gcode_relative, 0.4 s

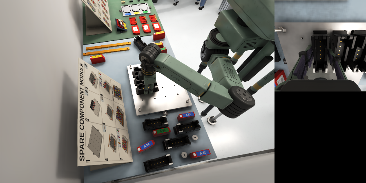R 614 98 914, 0 0 -100, -1 -100 0, 45. Base. Camera 734 491 1596, -8 -48 -87, -98 19 -2

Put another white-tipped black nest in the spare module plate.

G91 G1 X-0.6 Y20.4 Z56.9 A0.0 B0.0 C9.7 S84.6
